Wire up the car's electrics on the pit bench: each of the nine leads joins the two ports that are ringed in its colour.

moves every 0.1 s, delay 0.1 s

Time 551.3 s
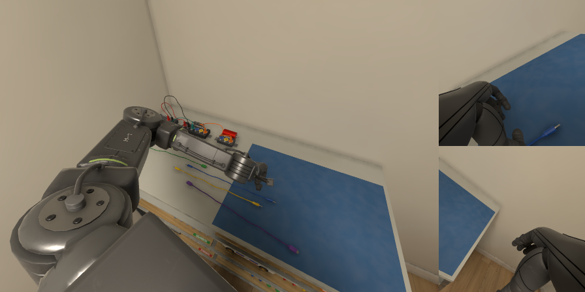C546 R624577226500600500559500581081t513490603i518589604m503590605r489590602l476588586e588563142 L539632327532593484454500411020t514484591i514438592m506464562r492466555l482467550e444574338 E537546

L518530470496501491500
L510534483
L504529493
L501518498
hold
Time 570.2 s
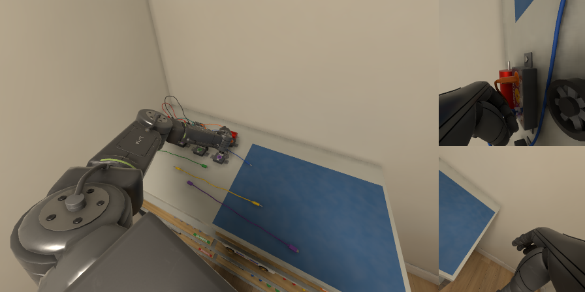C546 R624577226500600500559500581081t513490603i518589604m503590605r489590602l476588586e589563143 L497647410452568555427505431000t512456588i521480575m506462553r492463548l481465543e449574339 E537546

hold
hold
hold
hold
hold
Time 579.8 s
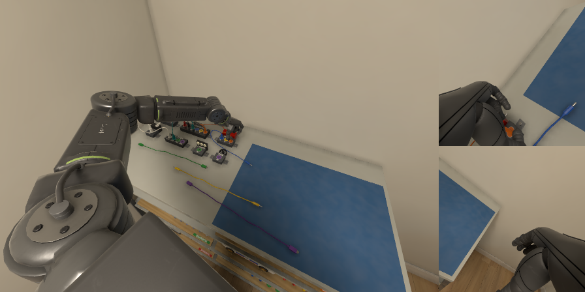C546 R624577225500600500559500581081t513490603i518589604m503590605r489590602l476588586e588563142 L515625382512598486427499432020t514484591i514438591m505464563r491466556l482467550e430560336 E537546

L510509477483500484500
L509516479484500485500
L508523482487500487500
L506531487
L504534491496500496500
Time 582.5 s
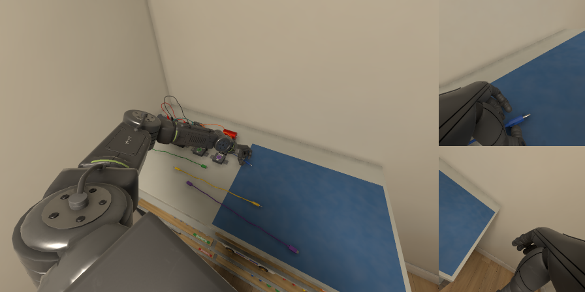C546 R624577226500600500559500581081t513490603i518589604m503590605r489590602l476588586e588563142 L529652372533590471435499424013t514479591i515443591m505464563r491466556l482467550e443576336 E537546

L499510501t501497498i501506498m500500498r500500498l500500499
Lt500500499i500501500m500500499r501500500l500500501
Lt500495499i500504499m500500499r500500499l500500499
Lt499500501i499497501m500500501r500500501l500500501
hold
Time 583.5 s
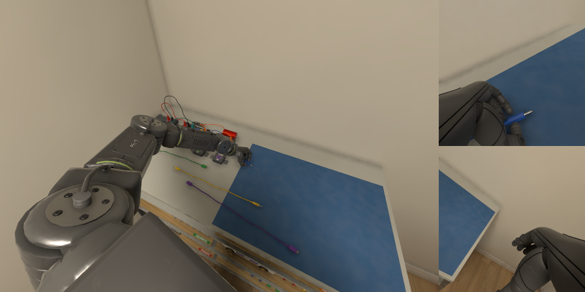C546 R624577226500600500559500581081t513490603i518589604m503590605r489590602l476588586e588563142 L530655373533590472436500423005t515474590i515448592m505464562r492466556l482467550e444577336 E537546

Li501505500
Li500505500
Lt499500500i500501500
L499500499t499500499i500502499r500500499l500500499
Lt500497498i501504498m500500497r500500498l500500498
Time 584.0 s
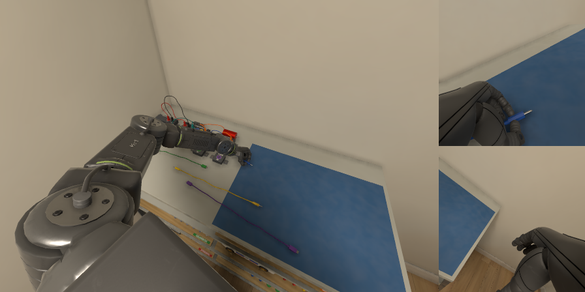C546 R624577226500600500559500581081t513490603i518589604m503590605r489590602l476588586e588563142 L530655373534590472436500423002t515472590i515453592m505464562r492466555l482467550e444577336 E537546

Lr500500497l501500498
L499500499t501496499i501504499l501500498
Lt500497499i500503499m500500497r500500498l501500498
Lt500498500i500502500r500500498l500500498
Lr500499498
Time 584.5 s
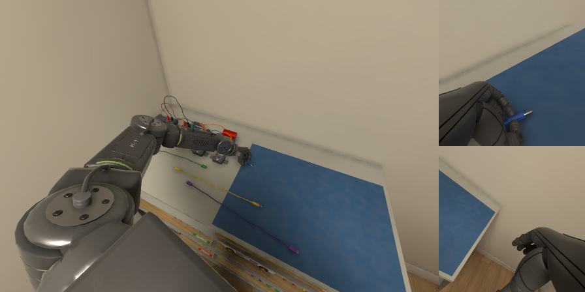C546 R624577226500600500559500581081t513490603i518589604m503590605r489590602l476588586e588563142 L529655373534590472436500423001t515472590i516454591m505464558r492466552l483467547e444577336 E537546

Ll500499499
Li500502499
L500498499t500496498i500504498
L500487499t500493497i501507496m500499499r500499499l500500499
L500473499t501491496i502508495m500499498r500499498
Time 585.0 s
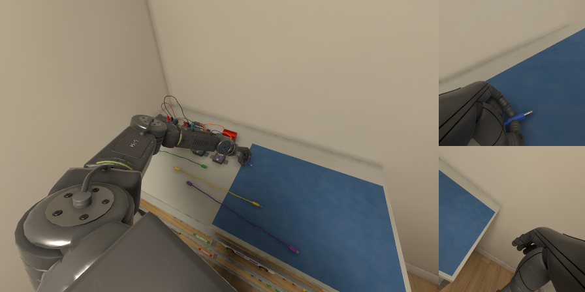C546 R624577225500600500559500581081t513490603i518589604m503590605r489590602l476588586e588563142 L530653373533590472436500423000t515472590i516455591m505463556r492465550l482466545e444577336 E537546

L499458499t501495498i501504498m500500497l500500498
L499449499m500500498r500500498
L499448499t501494497i500505497m500500498r500499498
L499451499t501492497i501507496l500499499
L499460499t501491496i501508495m500499499e490482501
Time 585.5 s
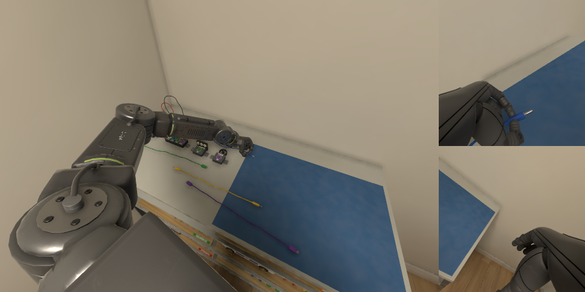C546 R624577225500600500559500581081t513490603i518589604m503590605r489590602l476588586e588563142 L530635373533590472436500423000t515471590i517455591m505463553r492464548l482466544e437567338 E537546

L500468499t502490495i501509494e494485501
L500480499t501491495i500508495e497490501
Lt501496498i501504498m500500499l500500499
hold
hold
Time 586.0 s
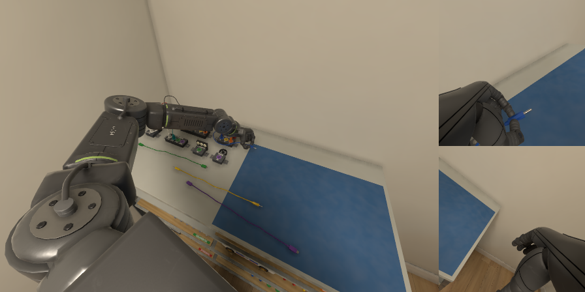C546 R624577225500600500559500581081t513490603i518589604m503590605r489590602l476588586e588563142 L530627373533590472436500423000t515471590i516454591m505462552r492464547l482465543e435563338 E537546

hold
hold
R499502499 L499499499
R499506499e500505500 Le499504500
R499512499e501511500 Le498507500
R499516499e501517501 Le497511500
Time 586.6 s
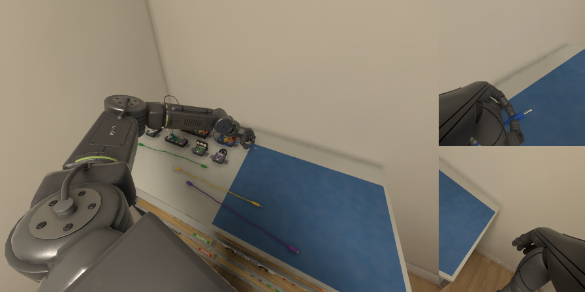C546 R624578225500600500559500581081t513490603i518589604m503590605r489590602l476588586e588564142 L530626373534590472436500423000t515471590i516454591m505462552r492464547l481465542e435563338 E537546

R499519500e501521501 Le496513500
R499521500e501522501 Le496514500
R499522499e501523501 Le496515500
R499521499e501522500 Le497514500
R499518499e501519501 Le498512500
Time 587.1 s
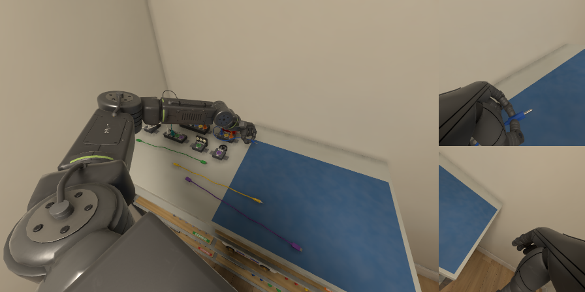C546 R624577225500600500559500581081t513490603i518589604m503590605r489590602l476588586e588563142 L530616373534590472436500423000t515471590i516454591m505462552r492464547l481465542e433558337 E537546

R499514499e501514501 Le499510500
R499508499e500507500 L499500500
Re500503500
L499500499
hold
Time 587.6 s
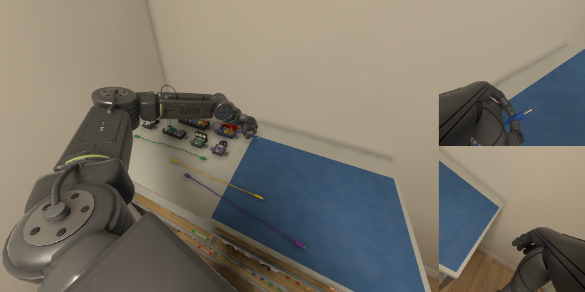C546 R624577225500600500559500581081t513490603i518589604m503590605r489590602l476588586e588563142 L530612373534590472436500423000t515471590i516454591m505462552r492464547l481465542e432557337 E537546

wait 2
L499486500
L497474502500500501500
L488470509503499505500
L477477518507498510500t501494498i500506497
L467489526510497515500
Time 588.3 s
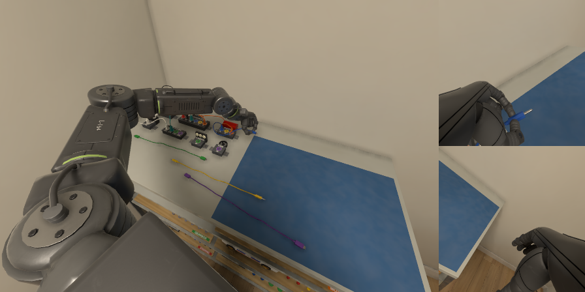C546 R624577225500600500559500581081t513490603i518589604m503590605r489590602l476588586e588563142 L527605375531591474436499423000t515471590i516454591m505462552r492464547l481465542e431554337 E537546

R499500500 L461498532511497518500
L458503535512497519500t501493497i501506497
L457505535513496519500t501492496i501507496m500500501
L457505535513496519500t501491496i502508495e499494499
L457505535513496519500t501490495i502510494e499493499
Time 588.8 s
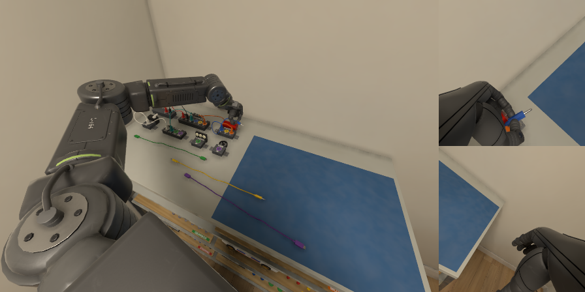C546 R624577226500600500559500581081t513490603i518589604m503590605r489590602l476588586e588563142 L510605389507599491441497420000t516471590i516455592m505462552r492464547l481465542e428552336 E537546

L457506535513496520500t501489494i502511493
L457507535513496520500t502488494i501512492
L457507535513496520500
L457508535513497520500
L458508535513497520500
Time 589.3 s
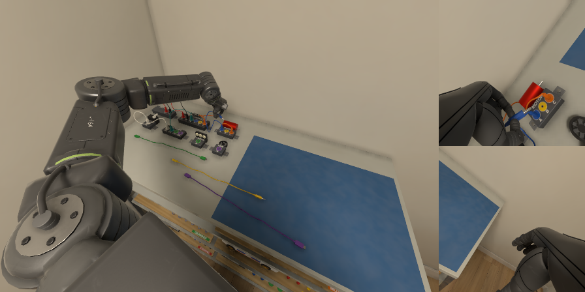C546 R624577226500600500559500581081t513490603i518589604m503590605r489590602l476588586e588563142 L489608406476597510447496415000t516471590i516455592m505462553r492464547l481465542e429551336 E537546

L458509535513497520500
L458510535514496520500e509504504
L457510535514496520500e511503504
L457510536514496519500
L459511535513497519500
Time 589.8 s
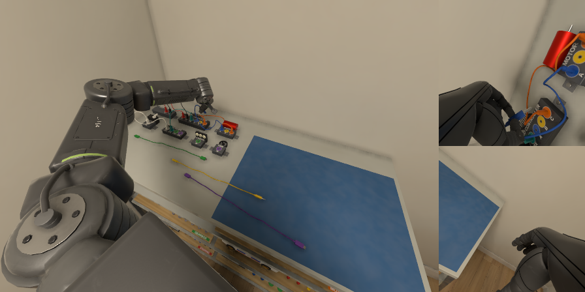C546 R624577226500600500559500581081t513490603i518589604m503590605r489590602l476588586e588563142 L471612422449583525453497412000t516471590i516455592m505462553r492464547l481465542e433552338 E537546

L467518528510498515500
L476527519508498511500
L487530510505499506500
L494528504
L499518500
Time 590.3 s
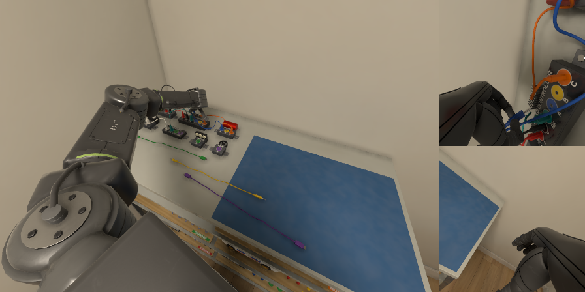C546 R624577225500600500559500581081t513490603i518589604m503590605r489590602l476588586e588563142 L460621430437571531456500410000t516471590i516455592m505462553r492464547l481465542e439559339 E537546

L500509499t501491496i502508496
Lt499494497i501506497m500500499
hold
hold
hold
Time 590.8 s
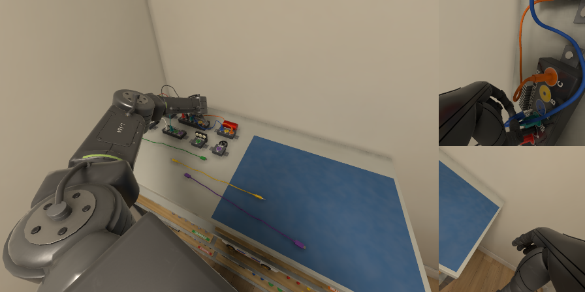C546 R624577226500600500559500581081t513490603i518589604m503590605r489590602l476588586e588563142 L461624431437571532455500411000t515471590i516455592m505462552r492464547l481465542e440560339 E537546

hold
L500506498
L500511498t500495498i501506497m500500501
L499512500l500500501
L497509503
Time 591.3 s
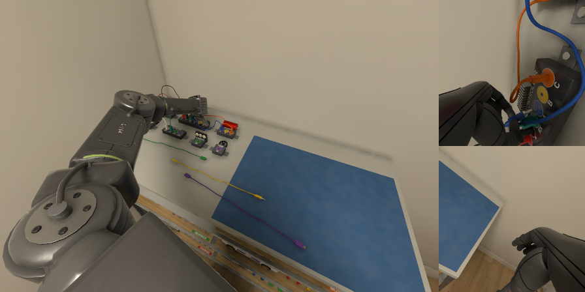C546 R624577226500600500559500581081t513490603i518589604m503590605r489590602l476588586e588563142 L461626430437571532455500411000t514471590i516455592m505462552r492464547l481465542e441562339 E537546

L496505504i501505497m500500501
L496503504t501495498r500500501l501500501
L498503501
L500503499
L501503498t501494498i501506497
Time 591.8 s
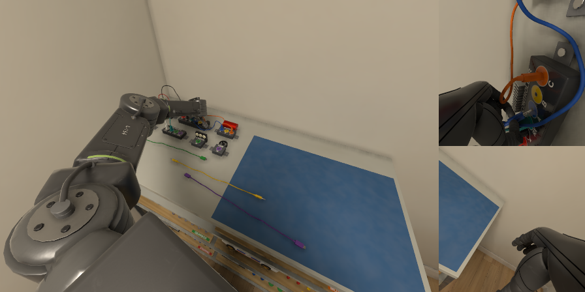C546 R624577226500600500559500581081t513490603i518589604m503590605r489590602l476588586e588563142 L460628432437571531455500411000t514471590i516454592m505462553r492464548l482465544e442563340 E537546

L502502498t502493497i502507496r499500499l500500499
L502500498i502508496
L503498496t502492496i502509495m500500499
L504498495t502491496i500509495
L506499495
